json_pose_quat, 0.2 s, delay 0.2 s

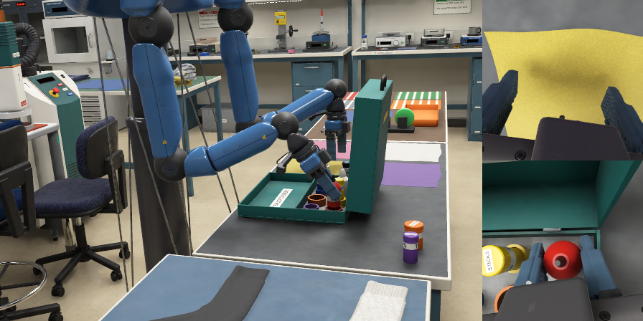R 488 -21 82, 55 17 -82, 31 -95 1, 39. L 335 424 57, 0 0 -100, 0 -100 0, 94. Base. Camera 975 -1358 586, -48 83 -28, 87 48 -6
{"right": {"position": [0.488, -0.021, 0.082], "rotation": [0.045, -0.941, -0.151, -0.298], "gripper": 0.039}, "left": {"position": [0.335, 0.424, 0.057], "rotation": [0.001, -1.000, 0.000, -0.002], "gripper": 0.094}, "base": [0.000, 0.000, 0.000]}

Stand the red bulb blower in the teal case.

{"right": {"position": [0.487, -0.020, 0.079], "gripper": 0.034}}
